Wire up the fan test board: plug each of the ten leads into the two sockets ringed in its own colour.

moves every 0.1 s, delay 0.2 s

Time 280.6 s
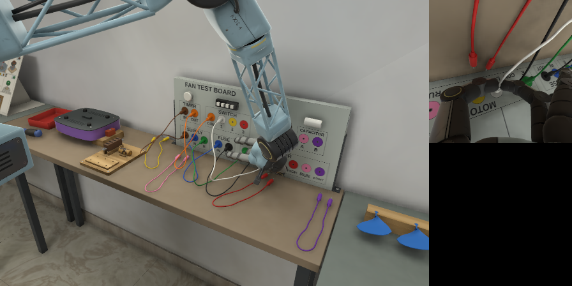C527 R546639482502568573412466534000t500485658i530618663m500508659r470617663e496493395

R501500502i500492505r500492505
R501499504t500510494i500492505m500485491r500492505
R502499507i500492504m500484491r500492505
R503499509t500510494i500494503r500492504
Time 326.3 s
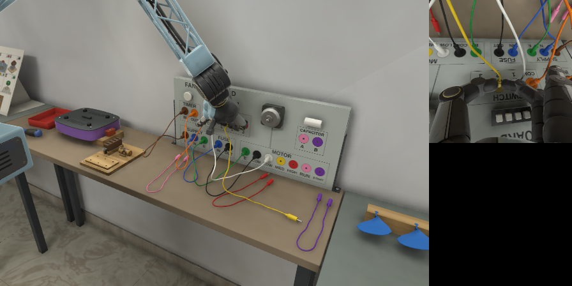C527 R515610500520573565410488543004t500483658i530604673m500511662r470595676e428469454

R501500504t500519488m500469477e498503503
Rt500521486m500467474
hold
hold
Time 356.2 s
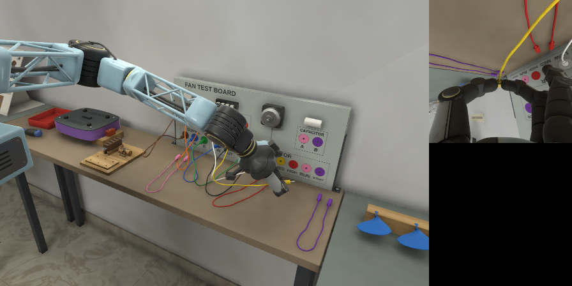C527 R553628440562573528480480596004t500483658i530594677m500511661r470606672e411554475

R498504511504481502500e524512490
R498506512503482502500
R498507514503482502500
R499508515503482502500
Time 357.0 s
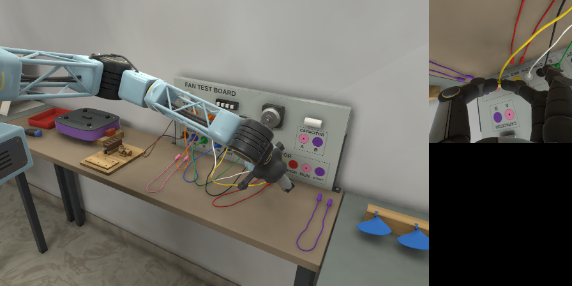C527 R551631451536572560437472572004t500483658i530594677m500511661r470606672e428561468

R503508521502482503500
R506507525502485502500
R509505528502489502500
R511502527501494501500t500518487m500472480
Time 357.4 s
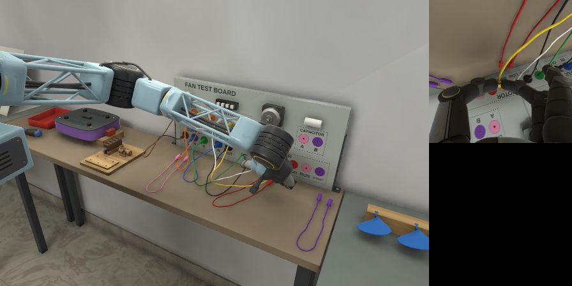C527 R551634459517571569422467553004t500483658i530594677m500511661r470606672e437565463

R513501524t500520486m500470478e507499496
R510500516e503501498
R504500507
hold
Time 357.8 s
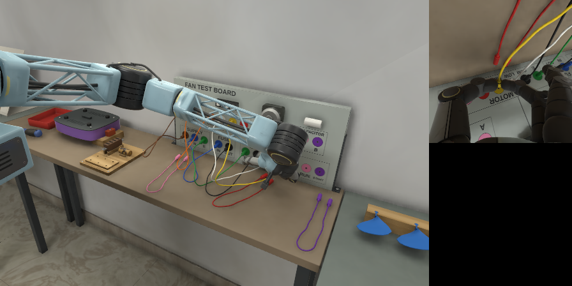C527 R555636470508570571417465543004t500483658i530594677m500511661r470606672e443564460

R499499500t500517488i500498501m500475482r500501500
Rt500513491i500494502m500480487r500498501
R500500502t500510493i500495502m500485491
R501500504500501499500i500499500r500498501
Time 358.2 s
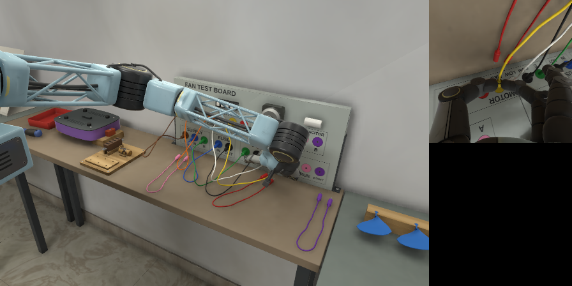C527 R556636472508570571417465544004t500483658i530594677m500511661r470606672e443565460

R502500506i500502499
R502500506i500504499
R503500506
R503499506i500502499r500499500
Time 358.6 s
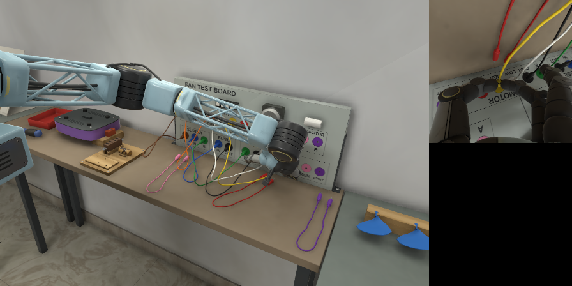C527 R556636474509570571417466544004t500483658i530591678m500511661r470603673e442564460

R503499505500499499500
R502499503500498499500r500498501
R501500502r500496502
R501500503
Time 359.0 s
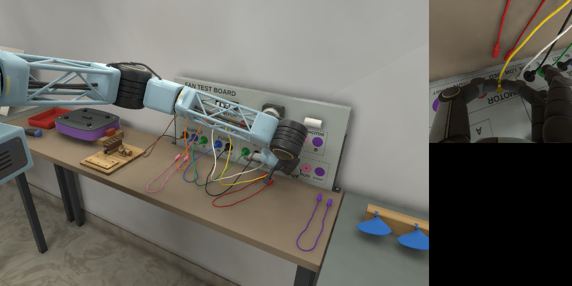C527 R557636476509570571417466544004t500483658i530593677m500511661r470602673e443564460

R502500505t500512492i500501500m500482489
R502499506t500514490m500479486r500498501
Rt500516489m500476483
Rt500518488m500473481
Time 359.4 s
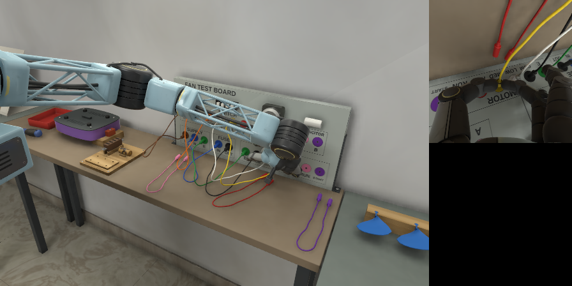C527 R558636477509570571416467543005t500483658i530594676m500511661r470598675e443564460

Rt500519486m500470478
Rt500520486m500470477
hold
R500500502501499500500
R500500502501498500500
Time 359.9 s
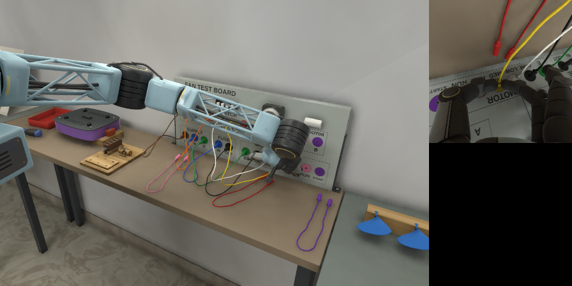C527 R558636477509570571416467543004t500483658i530595676m500511661r470598675e444564459

R500501502501497500500
hold
R499501503501498499500
R500500504
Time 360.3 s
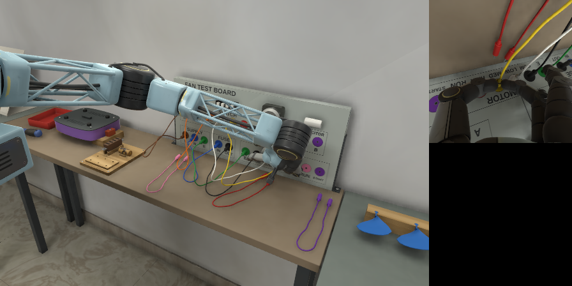C527 R558636477507569572415466540004t500483658i530595676m500511662r470597676e445564459

hold
hold
hold
R500500502t500513492m500478486
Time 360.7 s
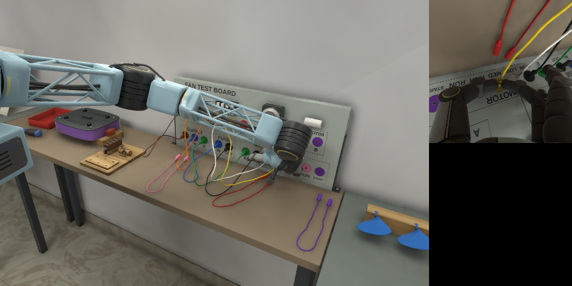C527 R558636478506568573414467539004t500484657i530595676m500511662r470597676e445564458

R500500501t500503498m500494497
R499501499t500499500m500501500
R499501498500499500500
R497503496500496500500t500499500
R496504495500495500500t500498500m500502500
R496505496500496500500t500496500m500504500
R497505499t500494500i500512493m500508499r500511494
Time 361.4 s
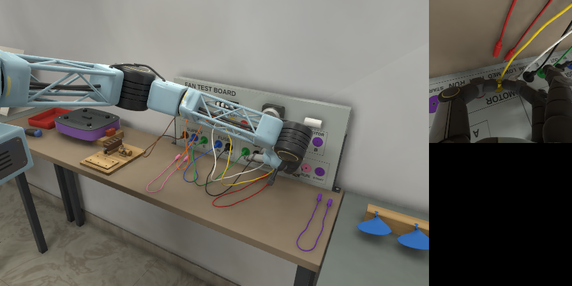C527 R558637477505568573413467537006t500482657i530595676m500512662r470597676e446565458

Rt500497501i500517491m500506499r500516490
Rt500500501i500520488m500503499r500520487
R500500500i500516489r500515490
Rt500505500i500513489m500495499r500512490
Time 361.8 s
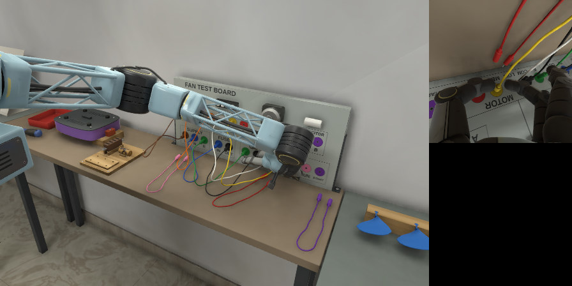C527 R556639476502568573412467534018t500478658i530609669m500519661r470609669e446566457

Rt500506500m500494500
R500500501m500494500
Rt500504500m500495500
Rt500504500m500494500
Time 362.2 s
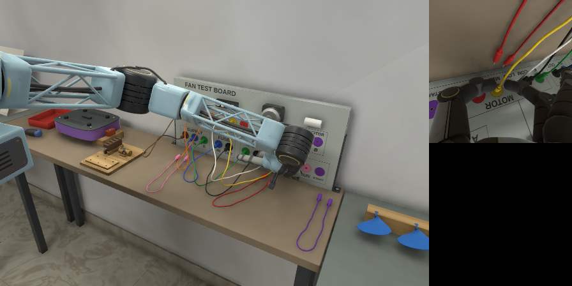C527 R557639476502568573412467534010t500482658i530622659m500515660r470621661e446566457

Rt500498500m500494500
Rt500502498i500500501m500496498r500504496
Rt500506497i500497503m500492495r500501499
Rt500510495i500493506m500488492r500496503
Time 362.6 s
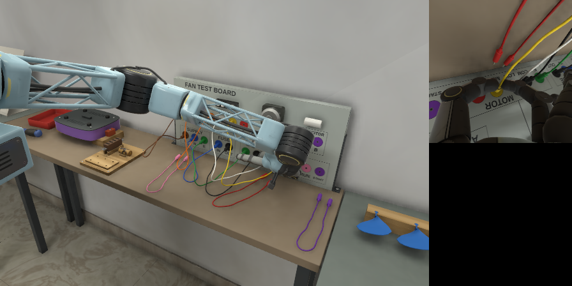C527 R557639476502568573412467534002t500483659i530624657m500509661r470620661e446566457

Ri500493506r500494505
Ri500492506m500488493r500494505
Rt500509495i500492506m500487493r500496503
Rt500510494i500492506m500485491r500496502
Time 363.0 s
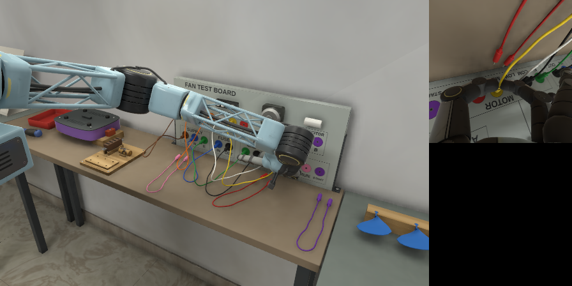C527 R557639476502568573412467534000t500485658i530619662m500508660r470614666e446566457

R500500501t500511493i500492505m500484490r500497502
R501500503i500492505r500497502
R501499505i500492505r500495503e500503499
R502499507t500511494i500492505r500497502
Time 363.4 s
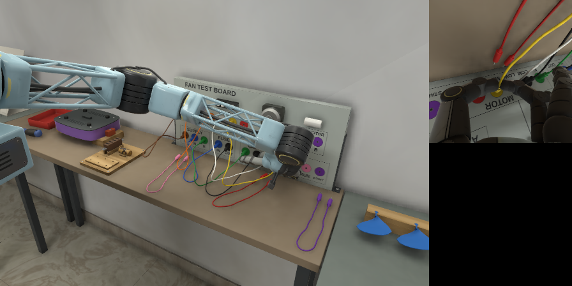C527 R557639476502568573412467534000t500486658i530609669m500508659r470609670e446566457

R502499509r500498501
R503498510r500498501
R504499511
R504499512
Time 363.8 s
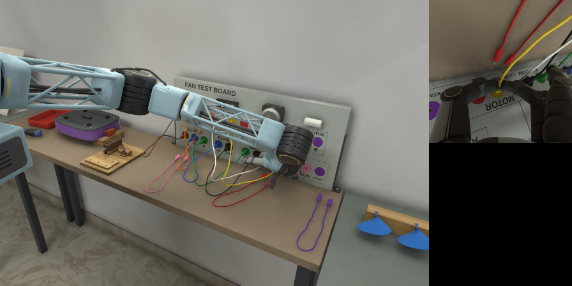C527 R557639477502569573412466535000t500486657i530600674m500508658r470605672e446567457

R503499513r500498501
hold
hold
R501498509t500508496i500502498m500487493r500501499
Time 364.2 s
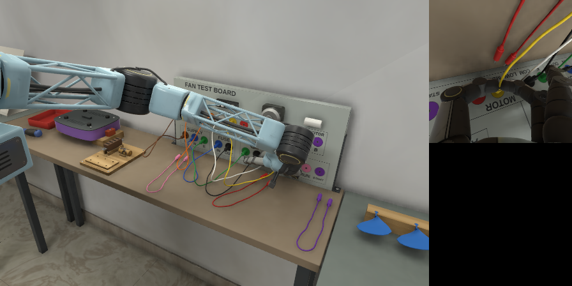C527 R558639478503568573413467535000t500486656i530599675m500508658r470602673e447566457

R501498507t500501499i500512493m500497498r500510493
R501498505t500493501i500520487m500509501r500515490
R500498503t500490502i500520486m500513502r500516489
R499498501t500490503i500514488m500514503r500514489
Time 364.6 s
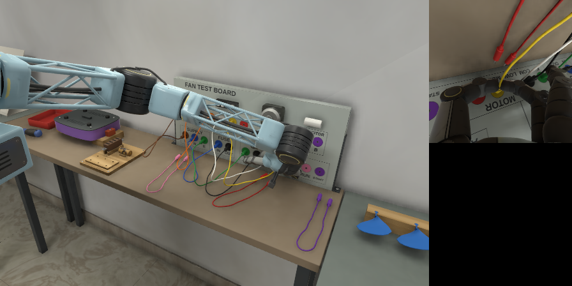C527 R558639478503568573412467535000t500486656i530603673m500508658r470604672e446566457

R499499498t500492502i500508493m500507502
R499498495
R499497492t500499500r500502498
R498492489t500501500
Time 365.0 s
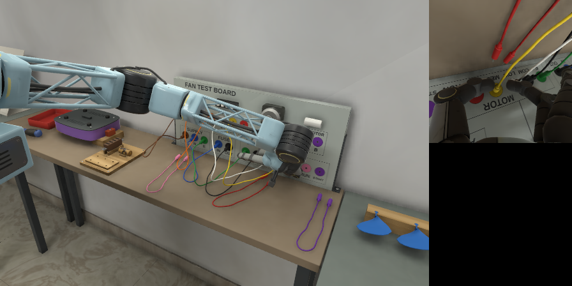C527 R557639479502568573412467534022t500476658i530623658m500522660r470622659e446566457

R497488486499499499500
R495484482497497498500
R492482479494494497500t500501500e496502502
R489479474491491496500
